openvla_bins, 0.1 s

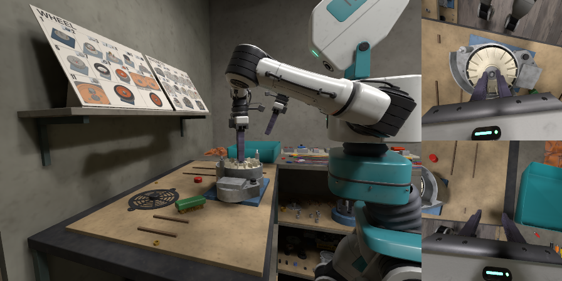R 323 -48 1115, -32 91 25, 37 -12 92, 60. L 122 69 809, 3 99 12, -2 12 -99, 24. Base. Camera 1153, -3 -99 -11

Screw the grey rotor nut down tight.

128 128 128 128 128 128 120 128 128 128 127 90 124 48 128 128 128
